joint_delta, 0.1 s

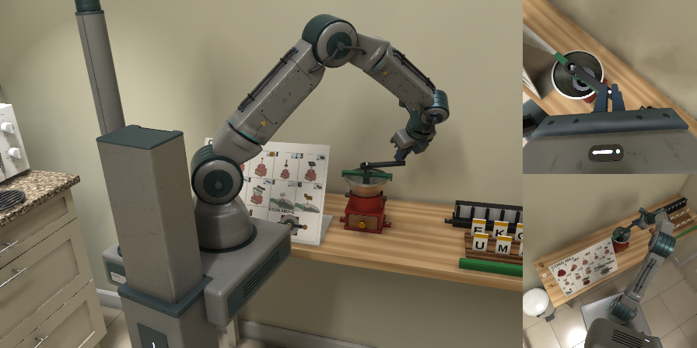R joints 50 39 10 90 38 55 58, 567 -287 234, 42 43 -80, 81 -58 11, 7. Torso joints 584. Base. Camera -681 -590 727, 78 49 -39, 51 -86 -6

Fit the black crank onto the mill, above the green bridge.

R501503498494499503500493 B500500500
